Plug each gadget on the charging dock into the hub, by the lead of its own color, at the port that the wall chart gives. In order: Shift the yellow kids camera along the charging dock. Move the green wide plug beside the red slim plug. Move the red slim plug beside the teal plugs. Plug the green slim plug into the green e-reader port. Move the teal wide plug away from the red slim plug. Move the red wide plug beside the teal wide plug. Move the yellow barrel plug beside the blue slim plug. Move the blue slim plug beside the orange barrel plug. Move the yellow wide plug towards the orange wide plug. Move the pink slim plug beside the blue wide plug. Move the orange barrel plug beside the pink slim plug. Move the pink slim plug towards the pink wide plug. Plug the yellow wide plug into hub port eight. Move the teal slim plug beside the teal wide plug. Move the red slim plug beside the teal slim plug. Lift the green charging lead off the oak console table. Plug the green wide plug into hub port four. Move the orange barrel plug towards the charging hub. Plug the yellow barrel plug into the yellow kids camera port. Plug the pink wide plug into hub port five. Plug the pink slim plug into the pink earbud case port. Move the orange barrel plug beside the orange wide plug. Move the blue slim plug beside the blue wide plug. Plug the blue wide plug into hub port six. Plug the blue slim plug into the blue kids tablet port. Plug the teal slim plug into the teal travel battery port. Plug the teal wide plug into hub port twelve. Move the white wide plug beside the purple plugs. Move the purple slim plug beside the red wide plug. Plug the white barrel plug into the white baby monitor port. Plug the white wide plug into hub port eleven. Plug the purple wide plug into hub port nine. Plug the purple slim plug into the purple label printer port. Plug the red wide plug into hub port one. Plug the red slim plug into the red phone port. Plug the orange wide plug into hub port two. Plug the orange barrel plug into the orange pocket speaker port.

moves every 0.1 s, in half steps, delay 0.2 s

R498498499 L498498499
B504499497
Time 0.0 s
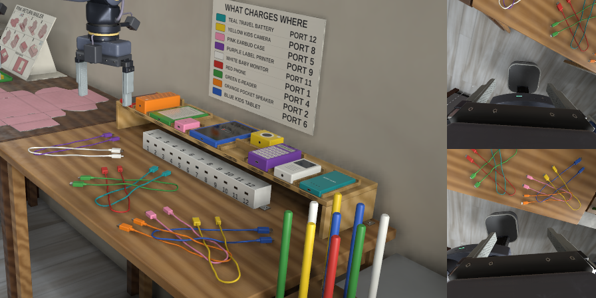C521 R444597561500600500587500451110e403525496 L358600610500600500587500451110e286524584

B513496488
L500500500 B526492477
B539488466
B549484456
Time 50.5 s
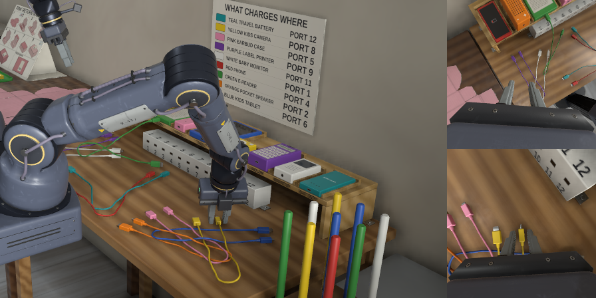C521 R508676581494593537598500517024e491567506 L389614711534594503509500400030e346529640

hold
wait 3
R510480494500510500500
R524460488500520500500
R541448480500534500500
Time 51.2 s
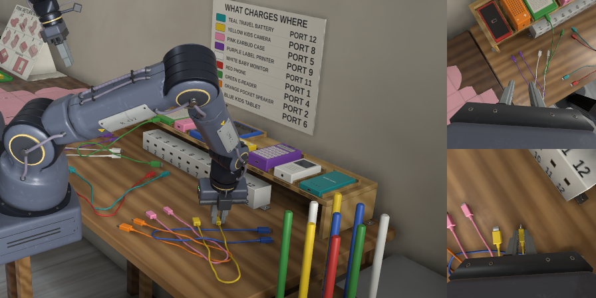C521 R508676581494593537598500517011e491567506 L389614711534594503509500400030e346529640

R553450473500546500500
R563464467500560500500
R568482465500568500500
R568492463500570500500
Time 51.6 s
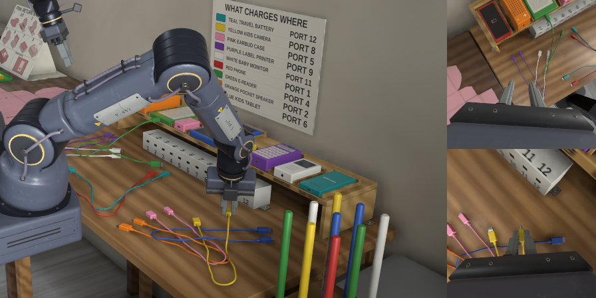C521 R516667577502593538600500494011e486559505 L389614711534594503509500400030e346529640

R565496460500570500500
R559500452500572500500
R555504444498572499500
R551508441499572498500
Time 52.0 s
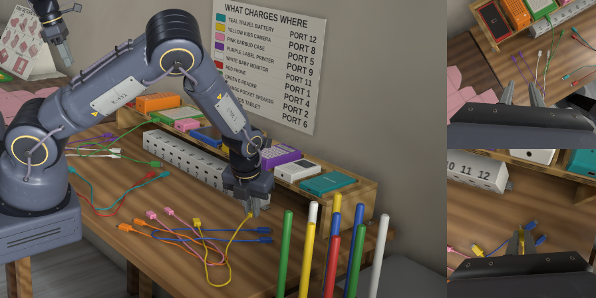C521 R530665569519593532585501447011e483553510 L389614711534594503509500400030e346529640

R547514440501568498500
R538526446500556500500
R529536454500538500500
R516538471498520499500
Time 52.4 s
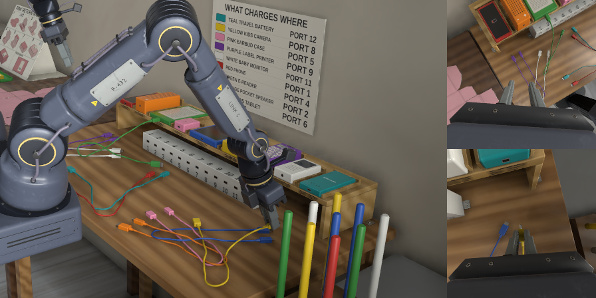C521 R541667558533593519548500413011e482550521 L389614711534594503509500400030e346529640

R506534485498508499500
R500520494
hold
hold
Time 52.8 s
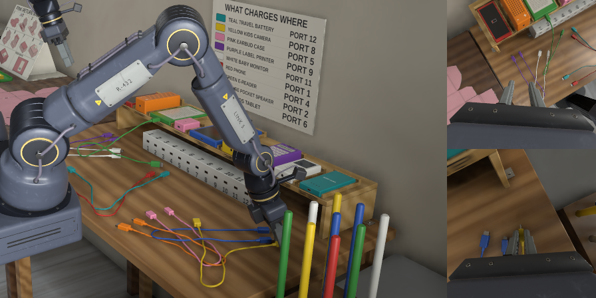C521 R545674551536593511531500405011e486554527 L389614711534594503509500400030e346529640

hold
R498498499500500500512
hold
hold
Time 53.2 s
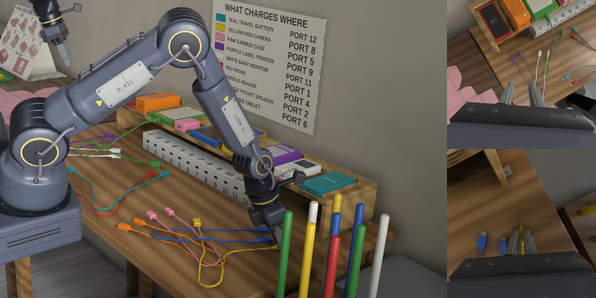C521 R545675551536593511531499405011e486554528 L389614711534594503509500400030e346529640

hold
hold
R500482500
R500458500e484478477
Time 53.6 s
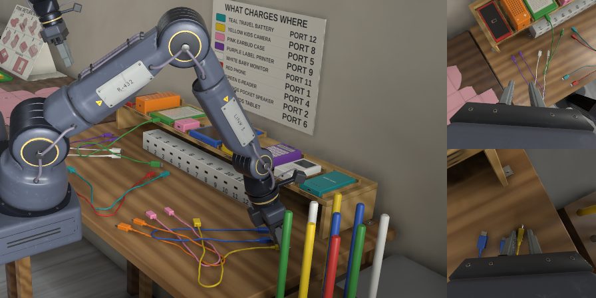C521 R545675551536593511531499405023e486554528 L389614711534594503509500400030e346529640

R498430499e469462469
R496412499500502500503
R476410510502506501500
R451426522500510500500
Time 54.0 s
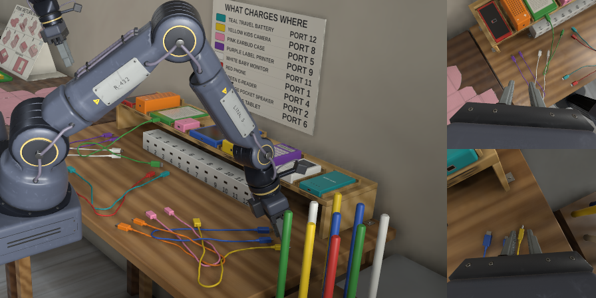C521 R545668551536593511531499405023e482550524 L389614711534594503509500400030e346529640

R433464532500514500500
R429510532500518500500
R451544522500514500500
R478554511500508500500
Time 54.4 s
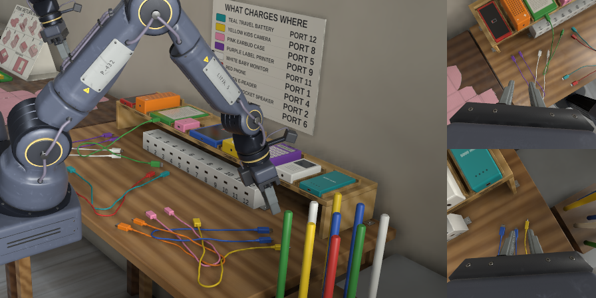C521 R537653555537593509525500403026e471539526 L389614711534594503509500400030e346529640

R494540498
hold
R499502498
hold
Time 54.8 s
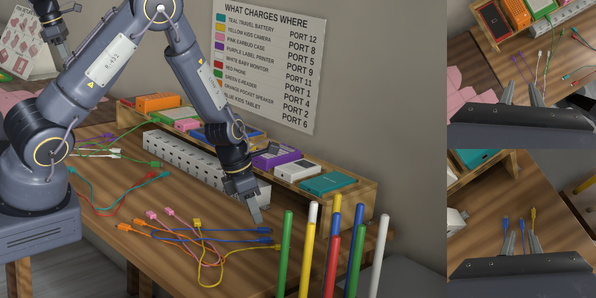C521 R531662559537593507518500402026e472541538 L389615711534594503509500400030e346529640

hold
R506514500
R516534500
R520544501
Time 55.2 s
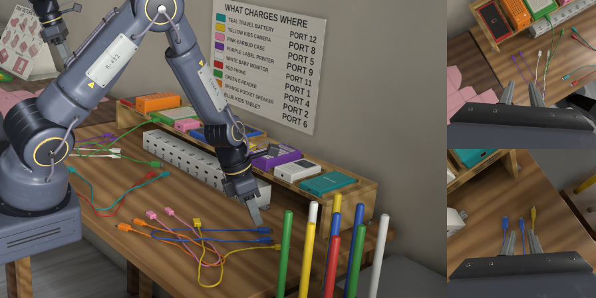C521 R531663559537593507518500402026e472541538 L389614711534594503509500400030e346529640

R520544501500498500500
R516538502
R512534501
R508522500
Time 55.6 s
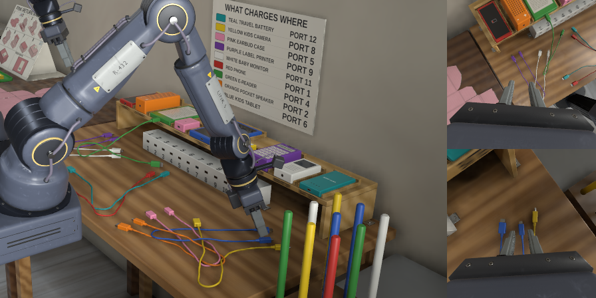C521 R534671559537593506518500402026e478547542 L389614711534594503509500400030e346529640

hold
hold
R500500500500500500474
hold
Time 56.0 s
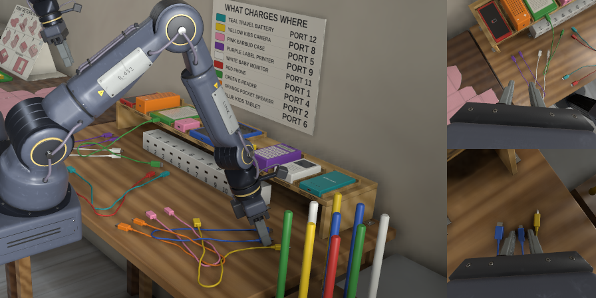C521 R536676559537593507519500402026e481552543 L389614711534594503509500400030e346529640

hold
hold
hold
hold
hold
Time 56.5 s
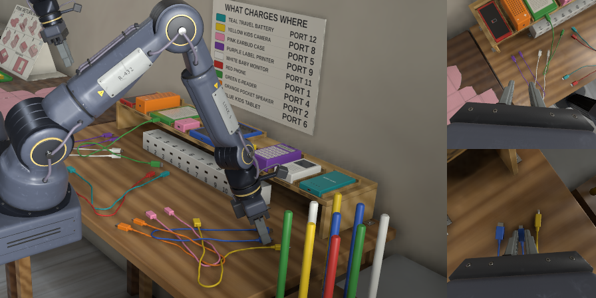C521 R536676560537593507519500402013e482552543 L389614711534594503509500400030e346529640

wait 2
R486482506500490500500
R470462519500478500500
R455444529501466498500
R444440537500458500500
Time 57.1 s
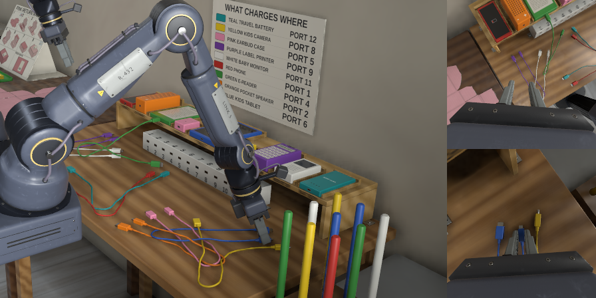C521 R536675560537593507521500402012e481551543 L389614711534594503509500400030e346529640

R433444540500448500500
R424454544500440500500
R416468543501432502500
R411478546501428502500
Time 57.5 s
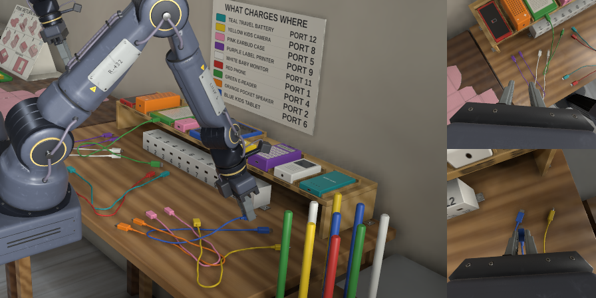C521 R525663567533593518549499413012e474541533 L389614711534594503509500400030e346529640

R408482548500426500500
R408484548500426500500
R407488543501426502500
R407494537501426502500
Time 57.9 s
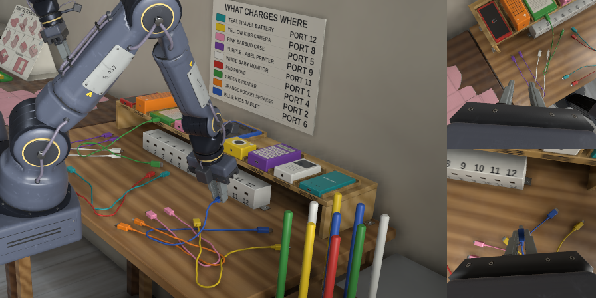C521 R507658577520593532585499447012e472540520 L389614711534594503509500400030e346529640

R402508525502424501500e531534471
R403520513500426500500e536540481
R401528506500428500500
R399530504499426502500
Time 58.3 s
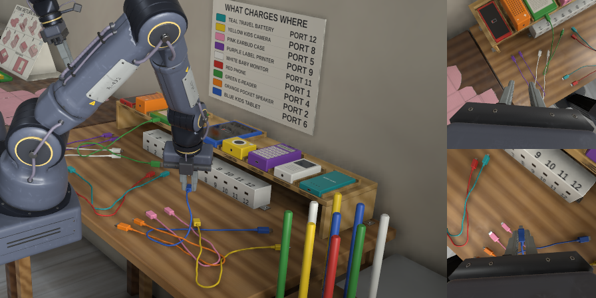C521 R487657585501593538600499499012e476544512 L389614711534594503509500400030e346529640

R403532505499430502500
R407536506500436500500
R425542511500450500500
R443544511500466500500
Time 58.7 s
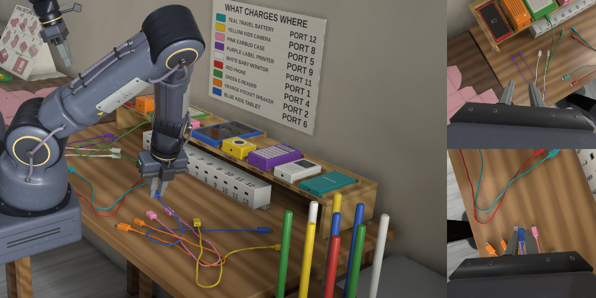C521 R467664587481593532587500550012e484553513 L389614711534594503509500400030e346529640

R464542509500482500500
R482534504500492500500
R494518500
hold
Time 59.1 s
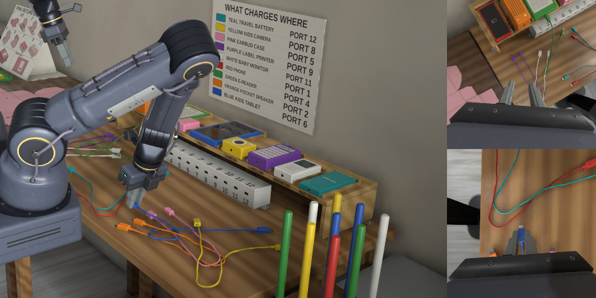C521 R454673589473593526570500571012e490560525 L389614711534594503509500400030e346529640

hold
hold
hold
hold
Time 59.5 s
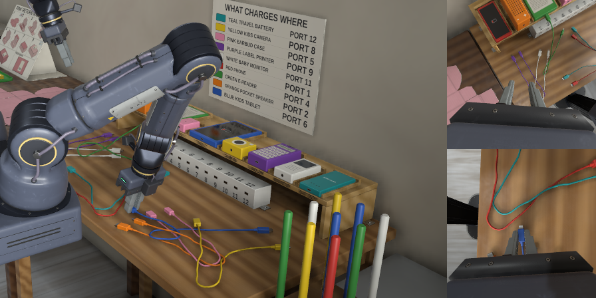C521 R454675589473593526569500572012e491562527 L389614711534594503509500400030e346529640

R501500498
hold
R501500498
hold
hold
R499498498500500500512
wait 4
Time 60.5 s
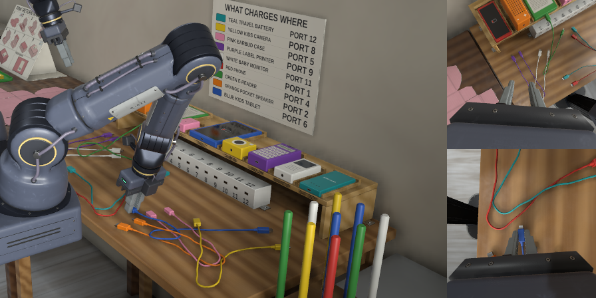C521 R454675589473593526569500572012e491562527 L389614711534594503509500400030e346529640

hold
R500496500502500501505
R498476499
R499452498500500500500
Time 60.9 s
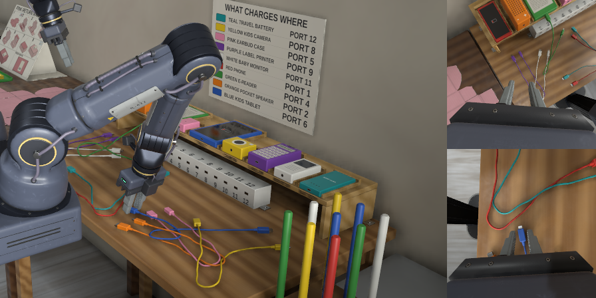C521 R454675589473593526569500572029e491562527 L389614711534594503509500400030e346529640

R501424496
R507412496500502500500
R531416486500512500500
R561432475500524500500
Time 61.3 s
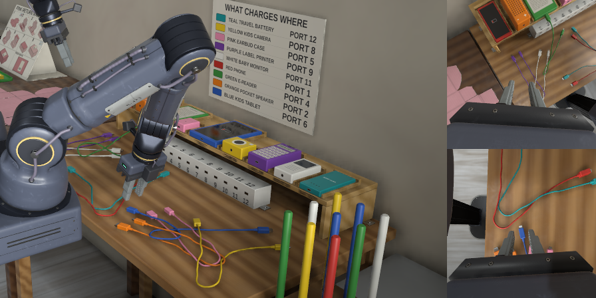C521 R454663589473593526570500572029e487557520 L389614711534594503509500400030e346529640

R591460463500536500500
R610486455502542501500e473496432
R619498452502546501500e482506443
R617504451500546500500
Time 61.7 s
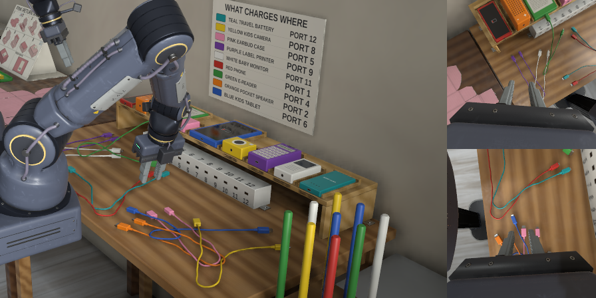C521 R469652583479593531582500557029e478549505 L389614711534594503509500400030e346529640

R601518457500544500500
R580538466500540500500
R545550481500530500500
R514552494498520499500
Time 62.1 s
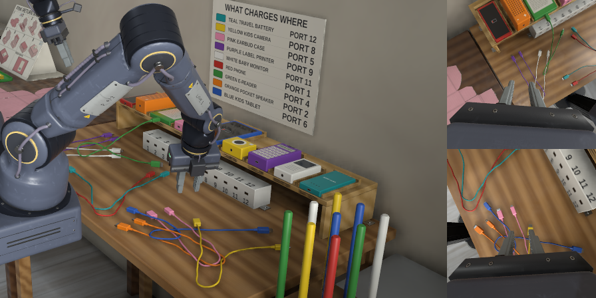C521 R491654574489592537596500528029e475550496 L389614711534594503509500400030e346529640

R498532499
R496510499
R499500498501500498500
hold
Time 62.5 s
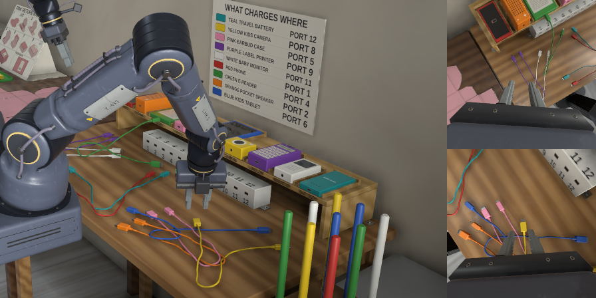C521 R495663573493593537599501516029e480554498 L389614711534594503509500400030e346529640

hold
R503520505500500500494
R503540511
R502548515500498500500
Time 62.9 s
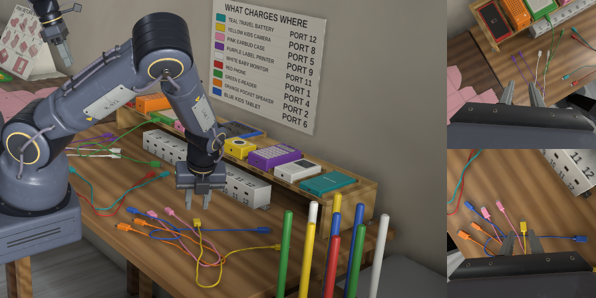C521 R495663573494593537599500516029e479553498 L389614711534594503509500400030e346529640

R503542513
R501536511
R497530510
R496516505
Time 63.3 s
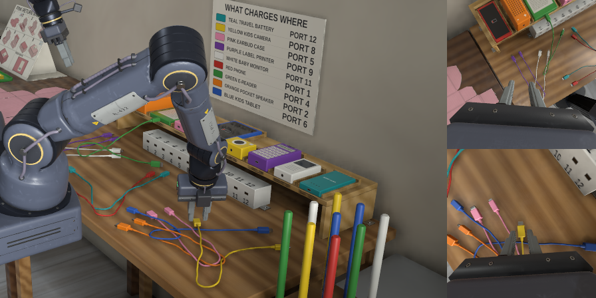C521 R496673576493593537599500517023e486559503 L389614711534594503509500400030e346529640

hold
R498498499
R498498499500500500476
hold
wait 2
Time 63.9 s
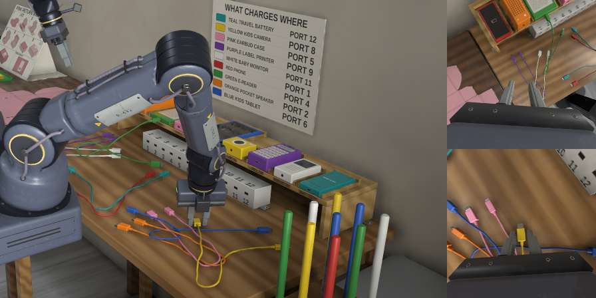C521 R496676577494593537599500517023e488562506 L389614711534594503509500400030e346529640

hold
hold
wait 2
R493478494500496500500
R487456486500490500500
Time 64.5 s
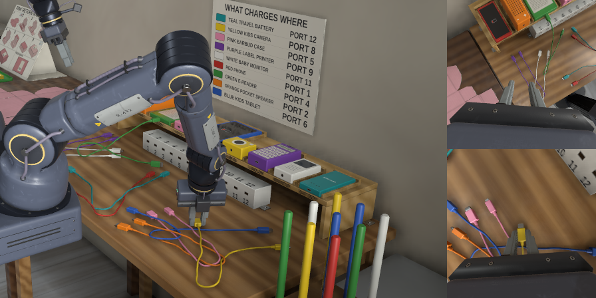C521 R496676577493593537599500517016e488562506 L389614711534594503509500400030e346529640

R480438474500484500500
R469438462500478500500
R453454444500468500500
R438474425502462501500e451488429
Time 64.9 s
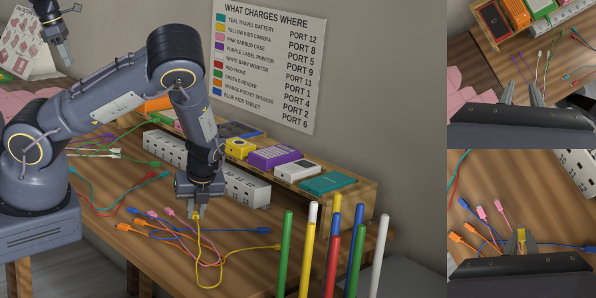C521 R494668574491593536597500523016e483557500 L389614711534594503509500400030e346529640

R428490414502458501500e451494429
R427500412500458500500e452496441
R433518420499460502500e466504456
R446534433499464502500e486516467
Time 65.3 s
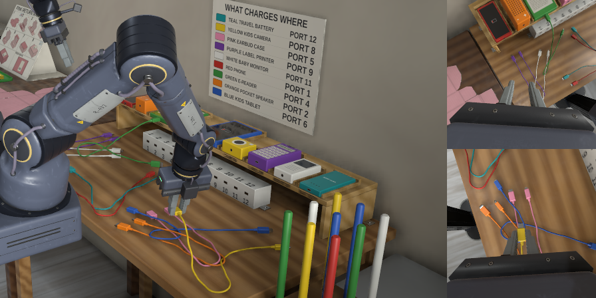C521 R482662560483593534588499547016e473553487 L389614711534594503509500400030e346529640

R461544454500472500500e510528480
R474548472500482500500e524534490
R488544484e526532497
R494536492498496499500e522526502
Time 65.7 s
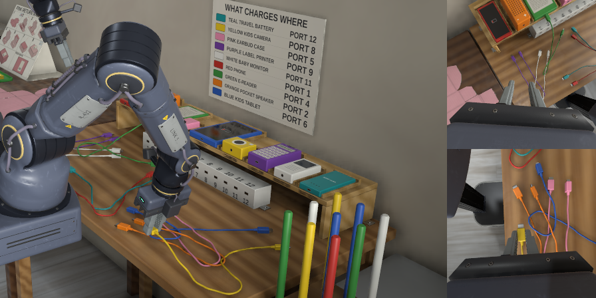C521 R470668546474592528573500568016e469556479 L389614711534594503509500400030e346529640

R499518496e514514504
Re506504502
hold
R498500499
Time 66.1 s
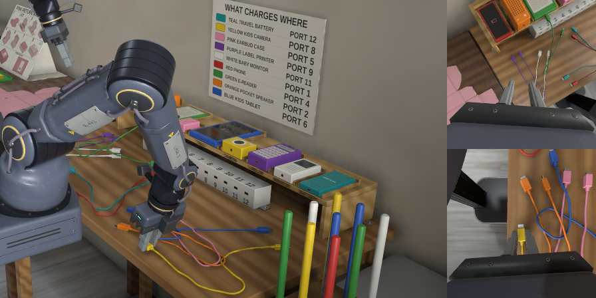C521 R469675544473593526570500571016e473562479 L389614711534594503509500400030e346529640

hold
R498498499500500500512
hold
hold
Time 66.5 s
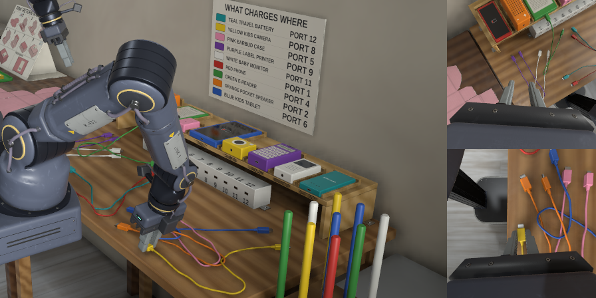C521 R469675544473593526571500571016e474562479 L389614711534594503509500400030e346529640

hold
R498496499500500500497
R500476500
R500452500
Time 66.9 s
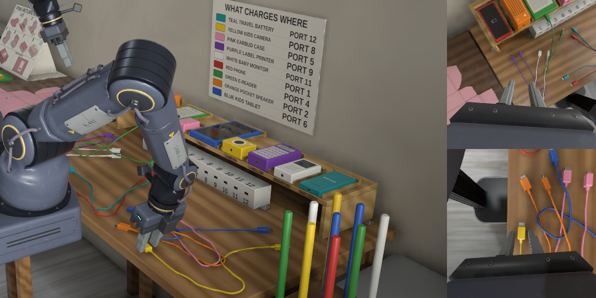C521 R469675544473593526571500571028e474561479 L389614711534594503509500400030e346529640

R498426499
R498412506
R506414533502504501500
R513428566502506501500
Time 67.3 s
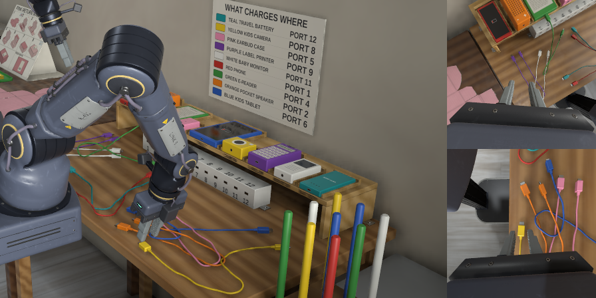C521 R469666544473593526571500571025e467554479 L389614711534594503509500400030e346529640

R521458597502508501500
R527484615500510500500
R528498624500512500500
R527502621502512501500
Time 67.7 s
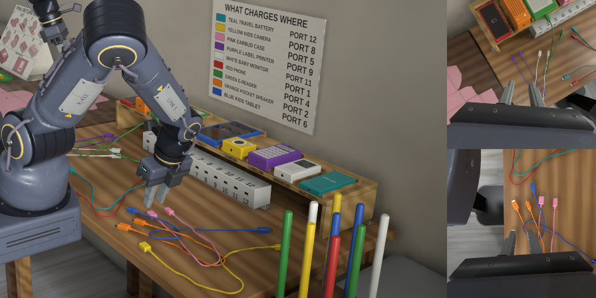C521 R472652557475593527573500568025e464547485 L389614711534594503509500400030e346529640

R523518606502510501500
R518536579500510500500e559544564
R509548542501508498500
R503550513
